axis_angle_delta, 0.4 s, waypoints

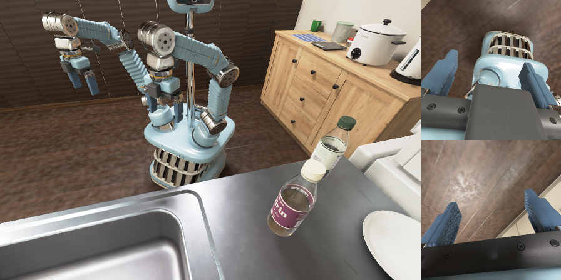R 424 -203 846, 0 0 -100, 0 100 0, 94. L 425 203 874, 0 0 -100, 0 -100 0, 94. Camera 837 574 1243, -67 -33 -66, -48 88 5

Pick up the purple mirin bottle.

right position: 0.0 0.0 7.2; rotation: 0.10 -0.99 0.06 0.1
left position: 0.1 0.4 7.4; rotation: 0.01 0.03 1.00 1.5
